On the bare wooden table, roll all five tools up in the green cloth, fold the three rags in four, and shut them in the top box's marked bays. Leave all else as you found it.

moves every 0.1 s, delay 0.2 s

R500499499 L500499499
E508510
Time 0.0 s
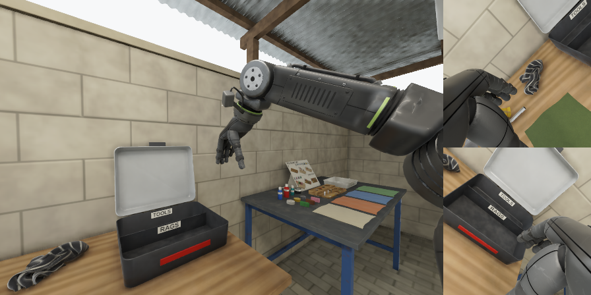C502 R505514351500600500449500586081t513490603i518589604m503590605r489590602l476588586e568507290 L401518308500600500551500414080t513510603i518411604m503410605r489410602l476412586e419505219 E469502

E529535
E557569
L500500498 E584601
E600620
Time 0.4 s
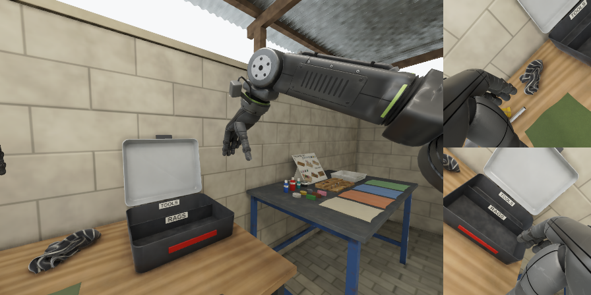C506 R513512350500600500454500589081t513490603i518589604m503590605r489590602l476588586e572505285 L406516313500600500546500411080t513510603i518411604m503410605r489410602l476412586e419503223 E473506

E602623
E588606
E561574
hold
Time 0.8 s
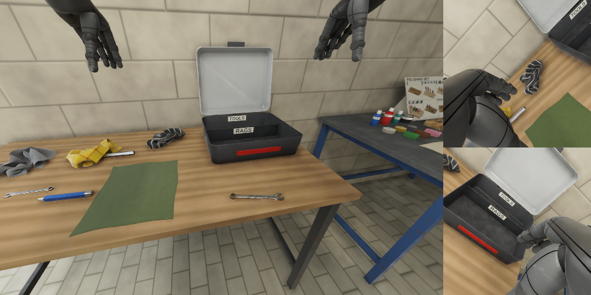C534 R561500336499600500493500600081t513490603i518589604m503590605r489590602l476588586e590493253 L448505343500600500507500400080t513510603i518411604m503410605r489410602l476412586e424491256 E496534

hold
hold
hold
hold
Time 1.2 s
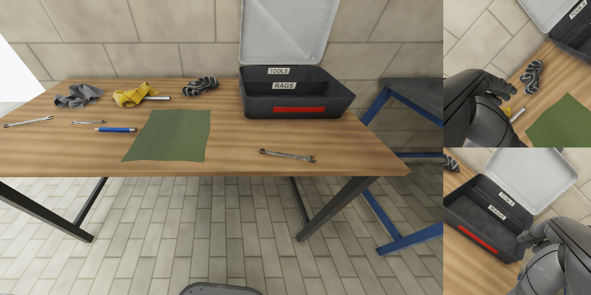C545 R577496327499600500508500600081t513490603i518589604m503590605r489590602l476588586e593489240 L467500352500600500492500400080t513510603i518411604m503410605r489410602l476412586e430487269 E505545

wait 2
E510498
E535492
E568483
E599475
E616471
